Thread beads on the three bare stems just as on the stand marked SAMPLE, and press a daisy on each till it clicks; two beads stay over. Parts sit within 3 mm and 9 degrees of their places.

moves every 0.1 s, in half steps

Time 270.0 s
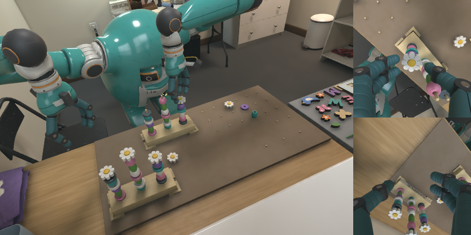C540 R422591350500600500540501591060t500461645i512538647m488538646e356555380 L491602398500600500460500408040t500529645i512472647m488472646e552543439

L500502500
L500514500
L500526500t500496500i500504500m500504500
L500522500i500505500
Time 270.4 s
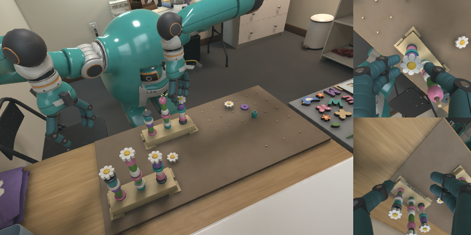C540 R422591350500600500540501591060t500461645i512538647m488538646e356555380 L491606398500600500460500408036t500527645i512474647m488474646e553545439

L500510500t500495500i500505500m500504500
Lt500499500i500501500m500501500
Lt500491497i500507498m500506498
Lt500482493i500514495m500514496
Lt500476490i500518493m500518494
Lt500479491i500516494m500516495
L500496500t500479492i500516495m500516495
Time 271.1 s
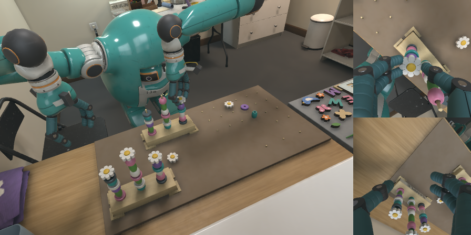C540 R422591350500600500540501591060t500461645i512538647m488538646e356555380 L491606398500600500460500408028t500523644i512478646m488478646e553545439

L500494500
L500494500
hold
Lt500480493m500515495
Lt500481493i500515495
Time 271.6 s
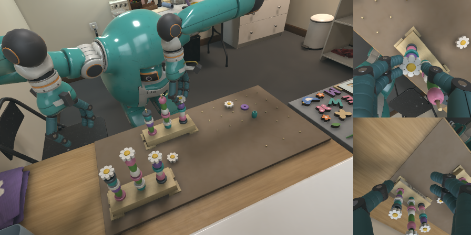C540 R422591350500600500540501591060t500461645i512538647m488538646e356555380 L491606398500600500460500408028t500523644i512478646m488478646e553545439

Lt500485495i500511497m500511497
L500502500t500495498i500504499m500504499
L500504500t500501500i500499500m500499500
Lt500502500i500498500m500498500
